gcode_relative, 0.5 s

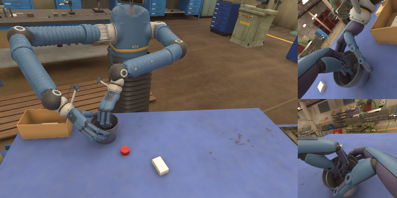R 797 -475 950, 7 81 -58, 100 -8 0, 116, tips 15 -38 132, 23 104 142, 6 101 142, -10 97 138. L 781 -458 945, 7 -7 -100, -72 69 -10, 1, tips 15 -36 143, 23 -51 142, 6 -52 142, -10 -46 137. Camera 1412 -626 1540, -70 43 -57, 47 88 8

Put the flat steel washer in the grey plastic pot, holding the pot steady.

T1 G91 G1 X-0.4 Y-0.8 Z-0.3 A0.0 B0.0 C0.0 S110.9
T2 G91 G1 X-0.4 Y-0.9 Z-33.0 A0.0 B0.0 C0.0 S0.0
T2 M100 (thumb) -0.8 3.2 0.5
T2 M100 (index) 1.1 -3.8 1.8
T2 M100 (middle) 0.1 -1.8 1.3
